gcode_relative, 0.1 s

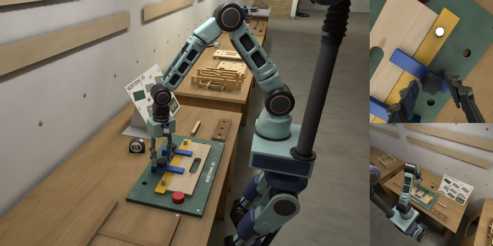R 443 172 926, 0 1 -100, 66 75 0, 54. Base. Camera 92 1099 1615, 24 -85 -47, -96 -28 2

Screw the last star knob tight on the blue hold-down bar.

G91 G1 X0.0 Y0.0 Z0.0 A0.0 B0.0 C11.2 S53.7
